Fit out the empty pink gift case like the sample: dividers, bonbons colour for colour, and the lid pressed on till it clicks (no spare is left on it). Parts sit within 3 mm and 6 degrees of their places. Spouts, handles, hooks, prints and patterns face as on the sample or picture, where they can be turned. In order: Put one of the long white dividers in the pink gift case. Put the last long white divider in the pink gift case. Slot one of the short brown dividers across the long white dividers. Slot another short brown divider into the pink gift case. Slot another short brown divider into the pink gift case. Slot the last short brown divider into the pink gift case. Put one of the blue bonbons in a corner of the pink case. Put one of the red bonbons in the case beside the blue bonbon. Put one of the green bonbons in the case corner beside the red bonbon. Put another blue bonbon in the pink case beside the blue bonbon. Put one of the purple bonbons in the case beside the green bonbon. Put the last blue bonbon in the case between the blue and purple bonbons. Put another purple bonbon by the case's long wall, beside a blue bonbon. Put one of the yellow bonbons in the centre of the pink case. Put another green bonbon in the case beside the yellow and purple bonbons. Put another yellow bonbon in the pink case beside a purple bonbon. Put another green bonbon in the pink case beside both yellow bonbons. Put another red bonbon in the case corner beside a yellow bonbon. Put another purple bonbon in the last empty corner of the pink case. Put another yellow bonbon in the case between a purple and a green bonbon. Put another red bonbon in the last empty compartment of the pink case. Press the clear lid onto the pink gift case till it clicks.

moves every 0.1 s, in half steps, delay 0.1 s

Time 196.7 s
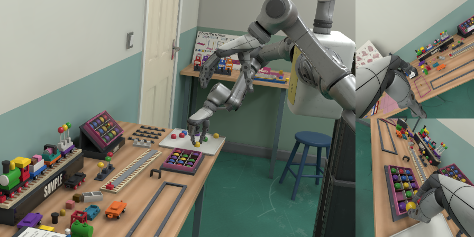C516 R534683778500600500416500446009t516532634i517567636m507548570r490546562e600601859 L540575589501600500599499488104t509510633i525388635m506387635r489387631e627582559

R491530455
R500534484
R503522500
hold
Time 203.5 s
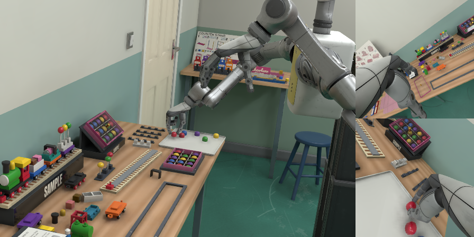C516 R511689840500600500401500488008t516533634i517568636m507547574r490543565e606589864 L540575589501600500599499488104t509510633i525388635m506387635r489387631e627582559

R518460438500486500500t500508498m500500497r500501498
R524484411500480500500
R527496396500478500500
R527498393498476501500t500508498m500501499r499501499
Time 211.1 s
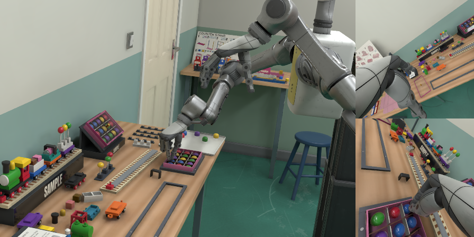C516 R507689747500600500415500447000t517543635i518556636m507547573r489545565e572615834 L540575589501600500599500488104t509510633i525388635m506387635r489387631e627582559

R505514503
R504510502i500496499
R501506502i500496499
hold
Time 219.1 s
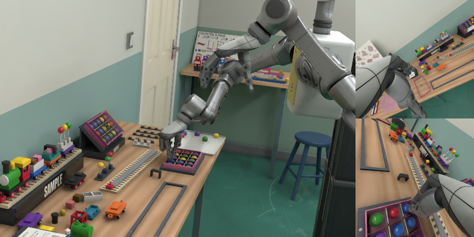C516 R507686748500600500415500447000t517541635i519553635m507547575r489545566e572611837 L540575589501600500599499488104t509510633i525388635m506387635r489387631e627582559

R540454571t501506499m500500502r500499502
R546466585t501504499i500501500m500500503r500499503e553444565
R547470589t501505498i500497499
R545472587i500497499
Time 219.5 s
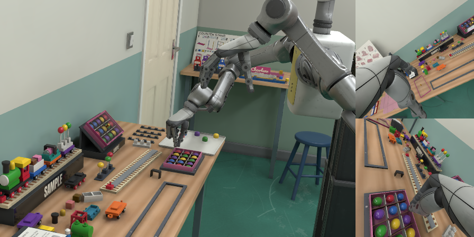C516 R515677764499600500415499447000t517542635i518555635m507547577r489544568e583599851 L541575589500600500599500488104t509510633i525388635m506387635r489387631e627582559

R547472586t501503499i500501500m500500501r500500501
R547472586t501504499i501499500
R547472589499500498500
R547472589i500499500m500500501
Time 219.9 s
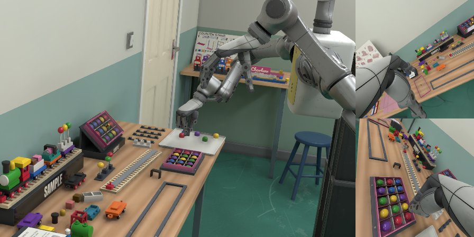C516 R525670783499600500415500447000t517542635i519555636m507547578r489544570e599586863 L540575589501600500599499488104t509510633i525388635m506387635r489387631e627582559

R547472589t501506498i500496498m500500499r500500499
R547472586m500500497r500500498
R544474583t501504499i500499500r500500497
R541476576t501503499i500502500m500500499r500500499
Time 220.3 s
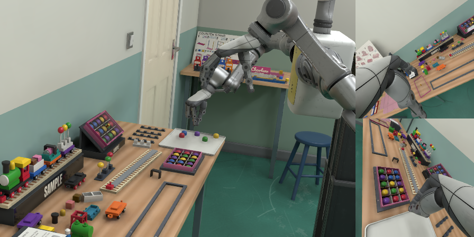C516 R534664802499600500415499447000t517542635i518554635m507547576r489544568e615571868 L541575589501600500599500488104t509510633i525388635m506387635r489387631e627582559

R532480559m500500502r500500501
R522488539t501504499i500500499r500500502
R511494519t501503499i500501500m500500502r500500502
hold
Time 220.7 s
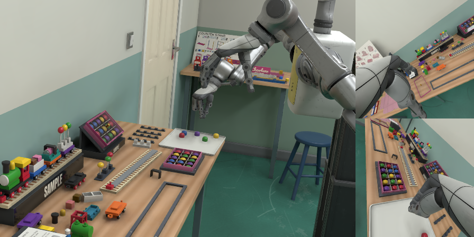C516 R540661813500600500415500447000t517541635i519554635m507547578r489544569e622563869 L541575589500600500599500488104t509510633i525388635m506387635r489387631e627581559

Rm500500501r500500501
Ri500501500
Rt501504499
hold
R503500497
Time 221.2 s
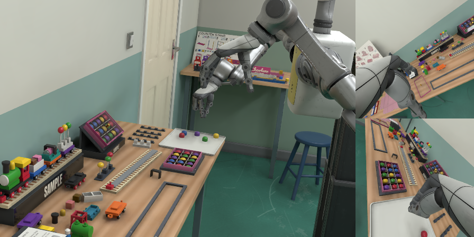C516 R540661814500600500415500447000t517541635i519554635m507547579r489544570e622563869 L540575589501600500599500488104t509510633i525388635m506387635r489387631e627581559

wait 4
Ri500502500
Rt501503499
hold
hold
Rt501504499
Ri500501500m500500499r500500499
hold
hold
Ri500502500
hold
hold
hold
Rt501503498
hold
Rt501504499
Rt501505499i500500499m500500498r500500499
Rm500500497r500501498
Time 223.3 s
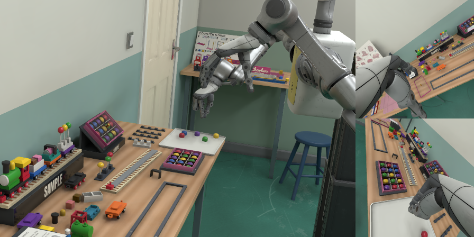C516 R540661813500600500415500447000t517541634i519553635m507547577r489544569e622563869 L540575589501600500599499488104t509510633i525388635m506387635r489387631e627581559

Ri500501500r500501497 Lr500507501
Rr500500498 Lr499535497
Li501500500r500565471
Rt501504498i500502500 Lr500557448
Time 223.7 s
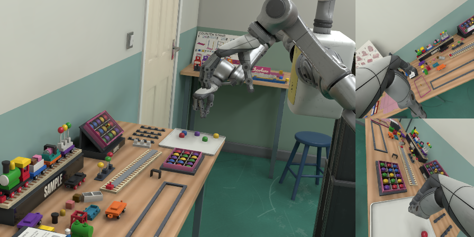C516 R540661813500600500415500447000t517541634i519553635m507547575r489544566e622563869 L540575589501600500599500488104t509510633i525388635m506387635r487427625e627581559

Ri500502500 Lr503529447
Ri500502500 Lr501506473
Ri500502500m500500499
Ri500502500 Lr500500496
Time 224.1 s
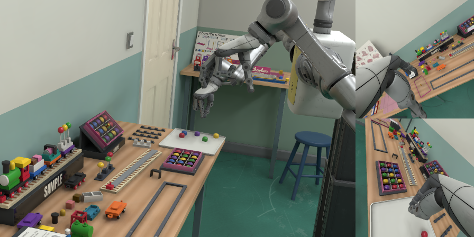C516 R540661813500600500415500447000t517541634i519553635m507547575r489544566e622563869 L540575589501600500599500488104t509510633i526388635m506387635r489457576e627581559

Ri500502500 L496506498500496500500t501495501i500504501m500503500
Ri500502500r500501499 L485520495500488500500t501492501i500507501m500507500
Ri500502500 L471538491498478501500t502489500i500510500m500510500
Ri500502500 L459554485498470501500t502490500i500510500m500510500
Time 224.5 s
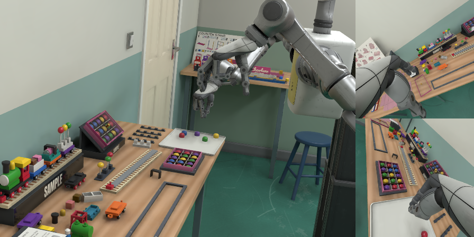C516 R540661813500600500415500447000t517541634i520553635m507547574r489545565e622563869 L537580587501600500600499497090t510502634i526396636m506394635r489457572e627582559

Ri500502500 L452562483500464503500t502491500i500510500m500510500
Ri500502500 L449564483498462504500t502491500i500510500m500510500
Ri500502500 L449564483497464503500t502490500i500510500m500511500
Ri500502500 L450564482497464503500t502489500i500510499m500511500
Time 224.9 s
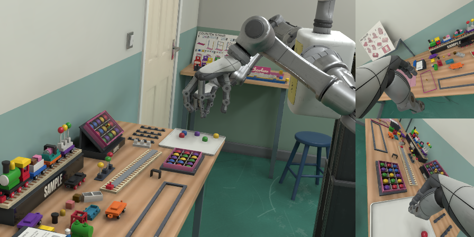C516 R540661813500600500415500447000t517541634i520553635m507547574r489545565e622563869 L525594583500600499597500524065t512490634i526409636m506407635r489457572e625580559

Ri500502500 L449564483498462504500t502490500i500510500m500511500
Ri500502500 L449564483498462504500t502490500i500510500m500511500e465468499
Ri500502500 L449564483500462503500t501491500i500510500m500511500e455458499
L449564483500462503500t501491500i500506500m500510500e447450503
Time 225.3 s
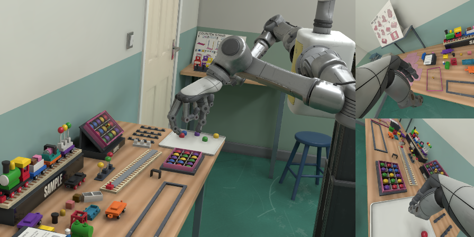C516 R540661813500600500415500447000t517541634i520553635m507547574r489545565e622563869 L513608579500600499587501550039t514477634i526422636m506422635r489457572e618573559

L449560483498464504500t501497500i500506500m500505500e440446506
Rt501504499 L453556485497468503500t500498500i500504500m500503500
Ri500503500 L459552485497470503500t500501500i500501500e438460511
Ri500503500 L460550481498468504500t500493499i499503499m500504499r500500499e441526508
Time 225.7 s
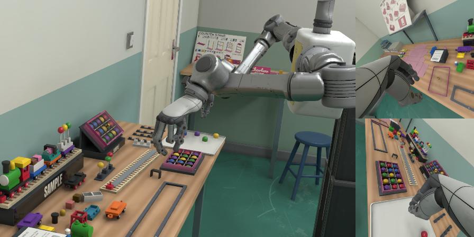C516 R540661813500600500415500447000t517541634i520553635m507547574r489545565e622563869 L503621576500600497571502570029t515473634i526427636m506428635r489457572e604561560

Ri500503500e494494500 L458550481500468503500t500500501i500501500m500501500r500500499e438588511
Ri500502500 L453558485500466503500t500501500e435608516
R502498499i500502500 L447564484498464504500t500494498i500504499m500503499r500500499
L447566484497464503500t500499500i501500500m500499500r500500501
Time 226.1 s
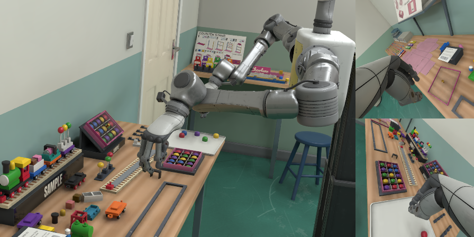C516 R540661813500600500415500447000t517541634i520553635m507547574r489545565e622562869 L492634571499600496551504586025t515471634i526429635m506430635r489457571e591581564

Ri500503500 L449562486498464501500i500499500r500500501
Ri500503500 L449562486498462501500
Rt501503499i500503500 L447564484497462503500
Ri500502500 L450566485497464503500
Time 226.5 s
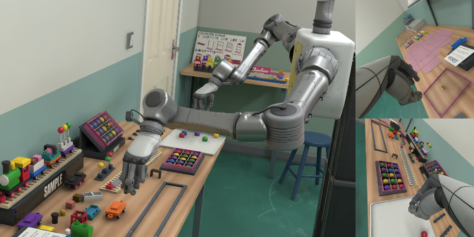C516 R540661813500600500415500447000t517541634i520553635m507547574r489545565e622562869 L480648567500600496525504597026t515471634i526428635m506428635r489457571e575598574

L455568484497462503500
L460568487497466503500
L468566490497472503500
L478566493497482503500
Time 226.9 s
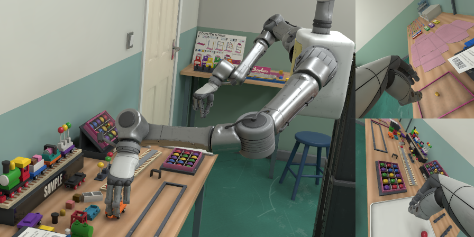C516 R540661813500600500415500447000t517540634i520553635m507547574r489545565e622562869 L471663564500600494500506600026t515471634i526428635m506428635r489457571e561608587

L488566495498492501500
L495566497
L499566498
L502560499
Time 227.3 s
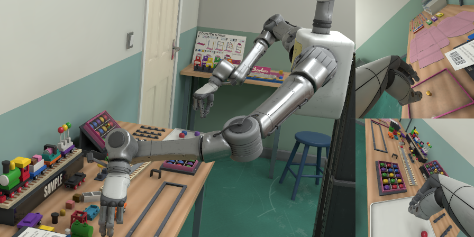C516 R540661813500600500415500447000t517540634i520553635m507547574r489545565e622562869 L468678563501600494497506600026t515471634i526428635m506428635r489457571e556614595

L502550499
L503530500
L503510500
hold
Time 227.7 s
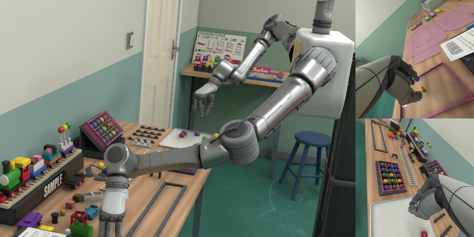C516 R540661813500600500415500447000t517540634i520553635m507547574r489545565e622562869 L468686563500600494497506600026t515471634i526428635m506428635r489457571e555617599

hold
hold
L503498500
hold
L506496500
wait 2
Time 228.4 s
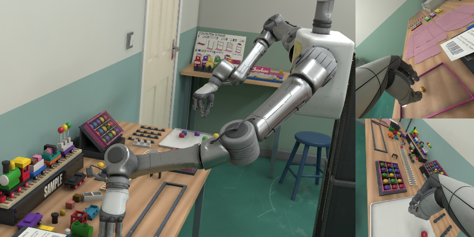C516 R540661813500600500415500447000t517540634i520553635m507547574r489545565e622562869 L469685563500600494497506600026t515471634i526428635m506428635r489457571e556618598

hold
L500510497
L499522496
L499530496
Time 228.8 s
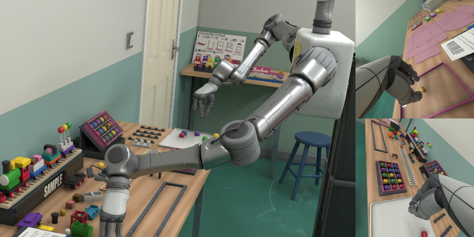C516 R540661813500600500415500447000t517540634i520553635m507547574r489545565e622562869 L469687563500600494497506600026t515471634i526428635m506428635r489457571e555618600

L499530498
L502526499
L504520499
L503510500
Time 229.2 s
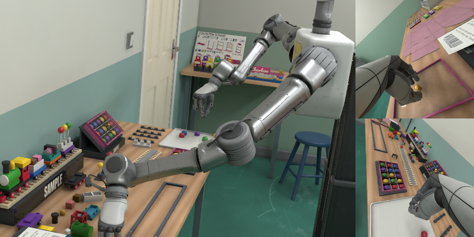C516 R540661813500600500415500447000t517540634i520553635m507547574r489545565e622562869 L468694562500600494497506600026t515471634i526428635m506428635r489457571e553620604

hold
hold
Lt500498500i500501500m500501500
Lt501495500i500504500m500505500
Lt501495500
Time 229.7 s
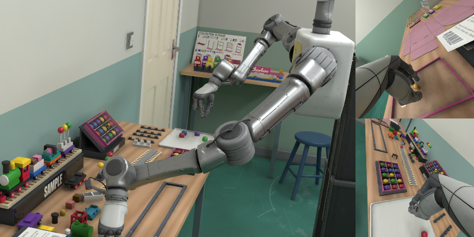C516 R540661813500600500415500447000t517540634i520553635m507547574r489545565e622562869 L468694562500600494497506600025t515470634i526429635m506429635r489457571e553620604

Lt501495500i500504500m500505500
Lt501495500i500504500m500505500
Lt501495500i500504500m500505500
Lt501495500i500505500m500505500
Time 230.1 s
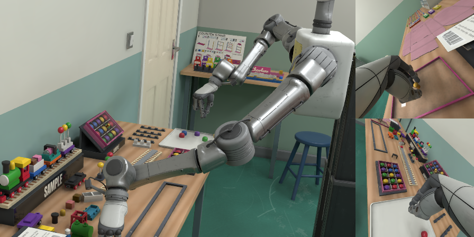C516 R540661813500600500415500447000t517540634i520553635m507547574r489545565e622562869 L468694562500600494497506600013t516464635i526434635m506436635r489457571e553620604

Lt501495500i500499500m500505500
Lt501495500m500505500
Lt501494500m500506500
Lt500496499i500503500m500502499
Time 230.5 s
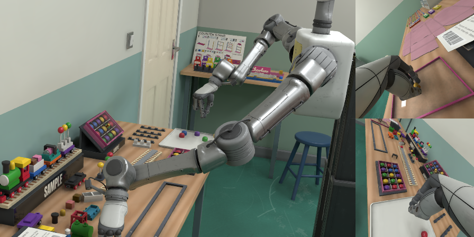C516 R540661813500600500415500447000t517540634i520553635m507547574r489545565e622562869 L468694562500600494497506600006t517460635i526434635m506440636r489457571e553620604

Lt501489495i499508498m500505496r500500498
Lt502482492i498511496m500508494r500500497
Lt502480491i498511496m500509494r500500497
L503494500t501487496i499507498m500505498r500500497
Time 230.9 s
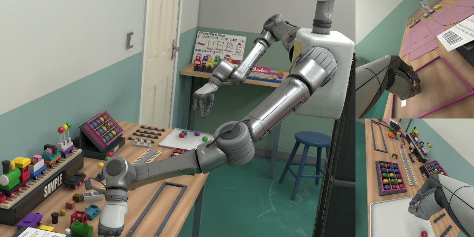C516 R540661813500600500415500447000t517540634i520553635m507547574r489545565e622562869 L468695562500600494497506600002t517457634i526436635m507442634r489456569e553621604

L503482500t501488496r500500497
L503466500t501488496r500500497
L504444499t501488496r500499497
L503426500t501488496i498509497r500499497e507470468
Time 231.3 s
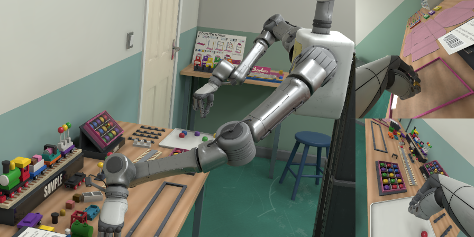C516 R540661813500600500415500447000t517540634i520553635m507547574r489545565e622562869 L468690562500600494497506600001t517456634i526435636m507442635r489456565e555619600

L504416505t501486495m499506497r500499497e506466466
L506416513t501484494i497511497r500499497e508470469
L513436537500508500500t502482493i497512496m499507497
L520462564502518499500t502482493r500499498
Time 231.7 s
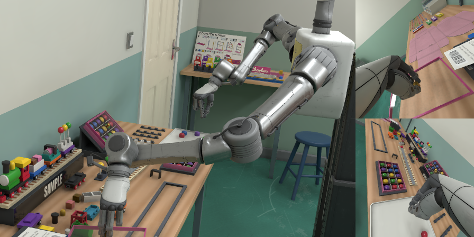C516 R540661813500600500415500447000t517540634i520553635m507547574r489545565e622562869 L469673564499600493498507600001t517456634i526435636m506443634r489455562e559613592

Rt501504499 L527482587502524499500t502481492i498513495r500499499
L532492599500526500500t502481492
L533498606502526499500t501481492e519514494
L532500609502526499500t501482493e513514500
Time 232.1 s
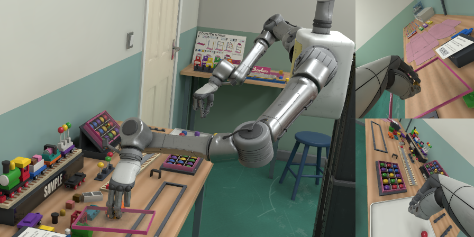C516 R540661813500600500415500447000t517541634i520553635m507547574r489545565e622562869 L474669584498600493516507599000t518456633i526436636m506445634r489454560e566616588

L533500606502526499500t501482493e508516506
L534502608502526499500t501482493i497513495m500504498e506520510
L532500609502528499500t501482492e500520516
L532500609502528499500t501482492e496522520
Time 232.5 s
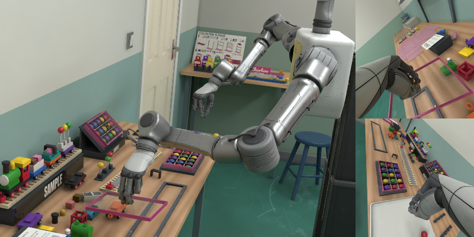C516 R540661813500600500415500447000t517541634i520553635m507547574r489545565e622562869 L480670607497600493535507594000t518456634i526436635m506445634r489454560e568620589

L534498608502526499500t501482492e493520522
Ri500503500 L533498606502526499500t501482493i497514495e488522526
Ri500503500 L531498608502528499500t501482493e486522530
Ri500503500 L533500606502528499500t501482493e483522536
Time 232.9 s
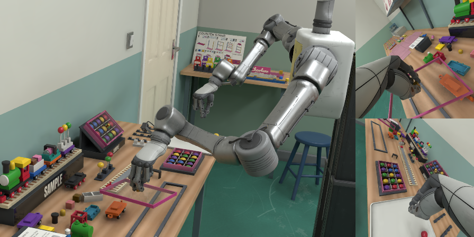C516 R540661813500600500415500447000t517541634i520553635m507547574r489545565e622562869 L487670631496600494553507585000t518456633i526436635m506445634r489454560e566624594

Ri500502500 L533500606502526499500t501482493m500503499e481520537
L533500603500526500500t501482493e480520541
L531498605500526500500t501482493e478520545
L531498605502526499500t501482493e476520549
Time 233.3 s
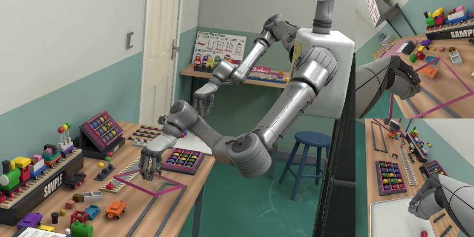C516 R540661814500600500415500447000t517541634i520553635m507547574r489545565e622562869 L493670654495600494569507572000t518456634i527436635m506444635r489454560e562629603

L531498605502526499500t501482493e476520552
L533498603502526499500t501482493e476518555
L533498603502526499500t501482493e477516556
L533500603503526500500t501482493e477514559
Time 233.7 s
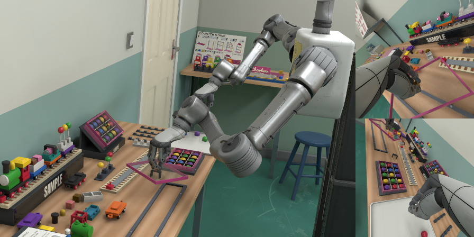C516 R540661814500600500415500447000t517541634i520553635m507547574r489545565e622562869 L499670677495600496582507557000t518456634i527436635m506444635r489454560e556633615

Ri500503500 L533498603501528502500t501482493e477512562
Ri500503500 L531498602500528500500t501482493e476510565
Ri500503500 L531498602502526499500t501482493e479508568
Ri500503500 L533500603502526499500t501482493i496515495e480506569
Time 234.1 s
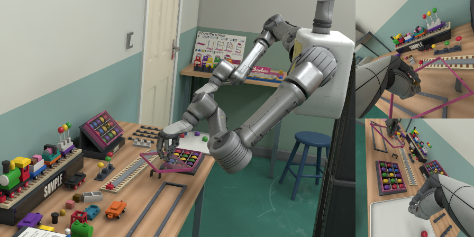C516 R540661814500600500415500447000t517541634i520553635m507547574r489545565e622562869 L505670701494600496592507539000t518455634i527436635m506444635r489454560e551635629

Ri500503500 L533498603502526499500t500483493e480502569
Ri500502500 L531498602502526499500t500483493i497515494e481500571
L531498602503526500500t500482493m500502499e484498571
L531498602503528500500t500482493e486496573
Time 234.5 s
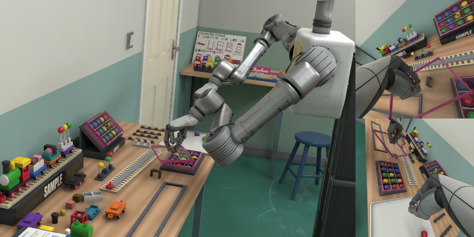C516 R540661814500600500415500447000t517541634i520553635m507547574r489545565e622562869 L512670724494600498598506521000t518456634i526436636m506445635r489454560e547636645

L533496601502528499500t500482493e490494574
L533496601502526499500t500482493e491490576
L530496600501526502500t500482493i496515494e494488576
L529500596501526502500t500482493e497488571
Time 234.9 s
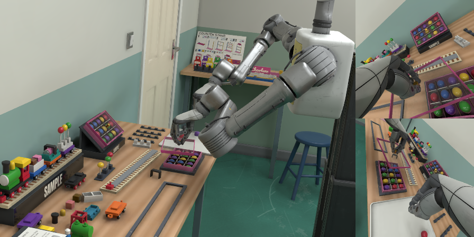C516 R540661814500600500415500447000t517541634i520553635m507547574r489545565e622562869 L518670747494600499600506500000t518456634i527436635m506444635r489454560e545634662

L525512576503520500500t500482493e501492554
L518528553503514500500t500482493
L509542526t500482493
L505550506502502499500t500482493
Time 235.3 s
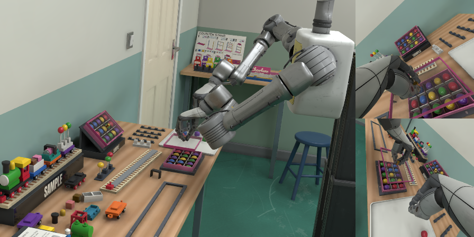C516 R540661814500600500415500447000t517541634i520553635m507547574r489545565e622562869 L522674763493600500599507487000t518456634i526436635m506444635r489454560e546634671

L502546496t500482493
Ri500503500 L499534496t500482493
Ri500503500 L500518497t500482493m500501500
Rt501503499i500503500 Lt500482493
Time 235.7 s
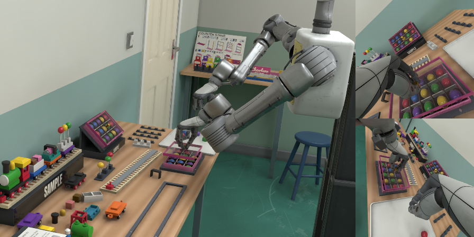C516 R540661814500600500415500447000t517541634i520554635m507547574r489545565e622562869 L522684764494600500599506486000t518456634i526436635m506444635r489454560e549636671

Ri500503500 Lt500482493
Ri500503500 Lt500482493i497516494
Ri500503500 Lt500482493
Ri500503500 Lt500482493
